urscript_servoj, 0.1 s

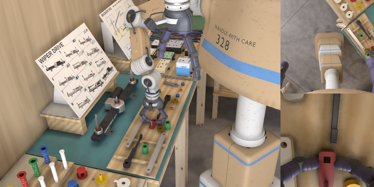R joints 44 62 -107 106 -34 -33 -9, 173 -381 -1, 0 0 -100, -63 78 0, 19, tips 0 -19 129, 0 17 130. L joints 152 -12 -125 78 -50 69 -84, 347 21 526, 0 0 -100, 0 -100 0, 126, tips 0 75 146, 0 -74 147. Torso joints 720. Base. Camera 802 607 915, -42 -73 -54, -84 54 -7
servoj([0.7651, 1.0877, -1.8710, 1.8525, -0.5995, -0.5820, -0.1607]) # right
rq_move(216) # right
set_thumb([0.000, -0.019, 0.129]) # right
set_index([0.000, 0.017, 0.130]) # right
servoj([2.6573, -0.2135, -2.1865, 1.3594, -0.8661, 1.2049, -1.4599]) # left
rq_move(0) # left
set_thumb([0.000, 0.075, 0.146]) # left
set_index([0.000, -0.074, 0.147]) # left
set_torso([0.720])
set_base([0.000, 0.000, 0.0000])

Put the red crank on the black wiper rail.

servoj([0.7824, 1.0941, -1.9106, 1.8640, -0.5740, -0.5852, -0.1605]) # right
rq_move(245) # right
set_thumb([0.000, -0.018, 0.129]) # right
set_index([0.000, 0.015, 0.129]) # right
servoj([2.6574, -0.2127, -2.1859, 1.3606, -0.8664, 1.2042, -1.4597]) # left
